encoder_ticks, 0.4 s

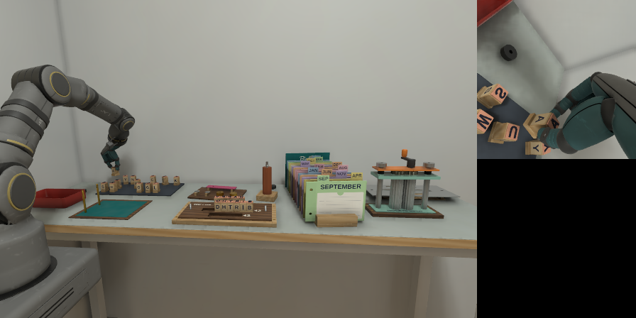R joints -13 36 -14 76 51 53 -103, 604 124 86, 25 -7 -96, 27 96 0, 6, tips 13 27 104, 13 53 105, 6 37 54. Torso joints 441. Base. Camera -308 -474 292, 98 12 -18, 12 -99 -2
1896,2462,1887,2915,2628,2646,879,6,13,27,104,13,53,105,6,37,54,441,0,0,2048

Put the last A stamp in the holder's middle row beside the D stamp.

1720,2371,1745,3081,2532,2389,1279,0,14,34,102,14,46,103,6,37,54,441,0,0,2048
